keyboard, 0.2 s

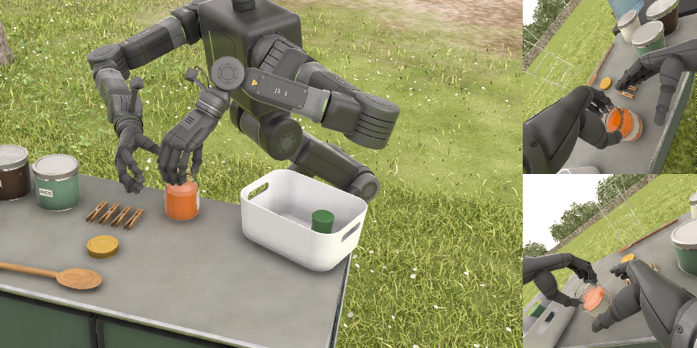R -182 649 1157, 80 33 -50, -53 0 -85, 96, tips 15 -12 123, 21 106 124, 4 106 125, -13 107 122, -28 104 102. L -128 632 1122, 0 100 0, 75 0 67, 47, tips 15 -14 124, 22 -77 126, 4 -76 126, -12 -70 122, -28 -71 109. Camera 732, 3 49 87, 100 -6 0

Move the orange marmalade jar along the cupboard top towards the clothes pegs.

L> f2 x13 thumb -1 24 4 index 1 -13 3 middle 0 -8 3
